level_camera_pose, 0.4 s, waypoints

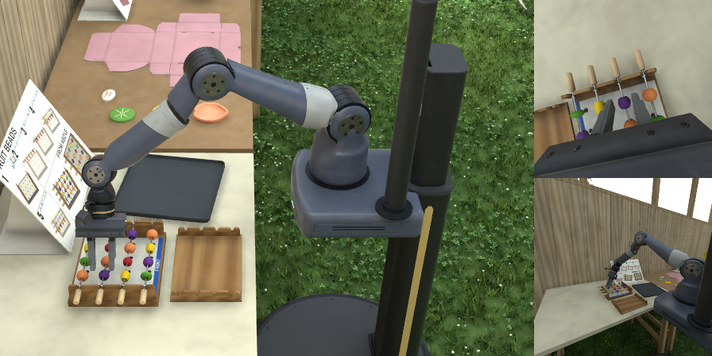R -356 1293 1373, 0 91 -42, -100 0 -2, 32. Base. Camera 1376, 1 60 80, 100 -2 0
R411823593500591458400500498032 B500500500

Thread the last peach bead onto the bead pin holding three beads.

R411831593500591458400499498032
